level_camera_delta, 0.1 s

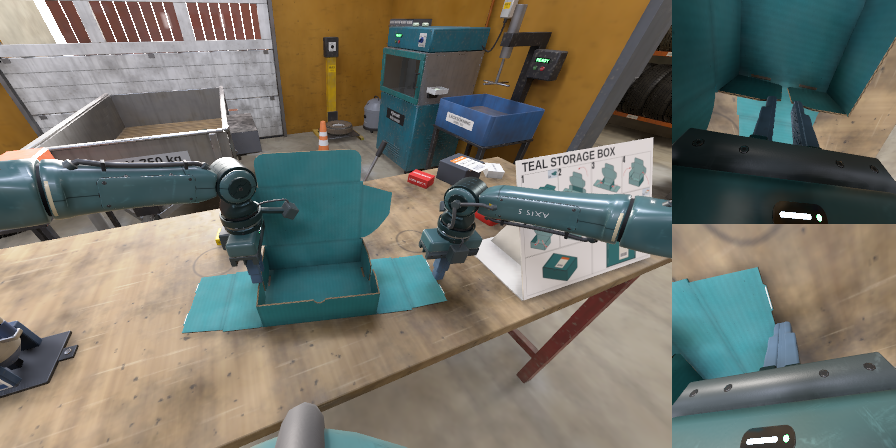R 238 467 415, -1 100 0, 99 1 12, 0. L -162 410 369, 2 100 -2, 12 -2 -99, 21. Base. Head -6 38. Camera 488, 0 61 79, 100 0 0

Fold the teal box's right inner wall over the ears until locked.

R490488501498499514501 L497516502499500501505 B500500500 E500500
